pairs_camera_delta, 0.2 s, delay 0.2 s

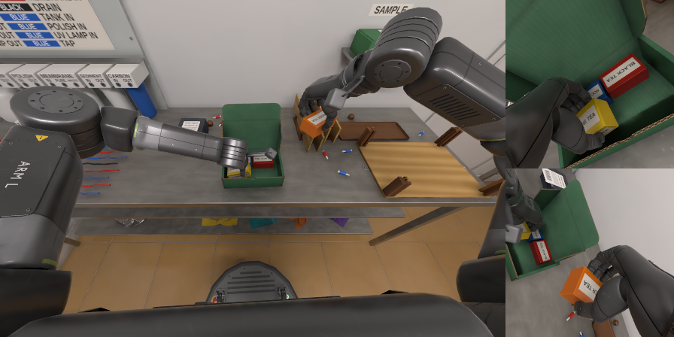R 168 -129 452, 19 47 86, -61 -63 48, 47, tips 16 15 124, 21 77 125, 4 77 125, -12 77 121, -28 73 109. L -37 -3 642, 2 60 80, 4 80 -60, 47, tips 15 -16 124, 21 -77 125, 4 -78 125, -12 -77 122, -27 -75 109. Base. Head -3 50. Camera 575, 0 -60 -80

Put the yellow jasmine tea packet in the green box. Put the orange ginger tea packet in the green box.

R: position x=+2 y=+0 z=+0 grip=-15 thumb thumb_x=+0 thumb_y=+15 thumb_z=-2 index index_x=+0 index_y=-7 index_z=-1 middle middle_x=+0 middle_y=-4 middle_z=-1 ring ring_x=+0 ring_y=-2 ring_z=+0 little little_x=+0 little_y=+0 little_z=+0 | L: position x=+0 y=+10 z=+13 rotation rx=+0.1 ry=+1.6 rz=-1.2 grip=+3 thumb thumb_x=+0 thumb_y=+1 thumb_z=+0 index index_x=+0 index_y=-1 index_z=+0 middle middle_x=+0 middle_y=-2 middle_z=+0 ring ring_x=+0 ring_y=-1 ring_z=+0 little little_x=+0 little_y=-2 little_z=+0 | base forward=+0 left=+0 turn_left=+0.0 | head pan=+0.1 tilt=-0.1
